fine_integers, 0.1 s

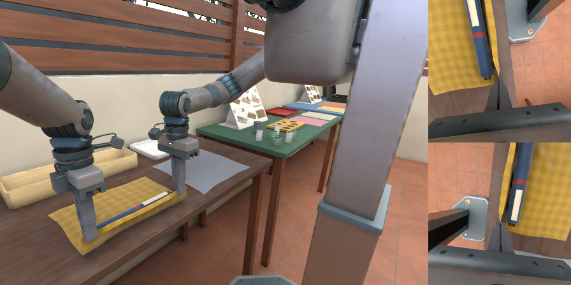R 309 210 59, -6 0 -100, 100 0 -6, 2. L 309 473 59, -6 0 -100, -100 0 6, 2. Base. Camera -155 619 430, 60 -73 -33, -76 -65 4
30900,20952,5859,-21880,-21926,589,198,30929,47306,5915,21965,-21904,-616,203,0,0,0

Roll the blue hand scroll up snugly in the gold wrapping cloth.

34693,21208,6569,-22280,-22329,-242,91,34719,47166,6600,22346,-22284,264,40,0,4,-3
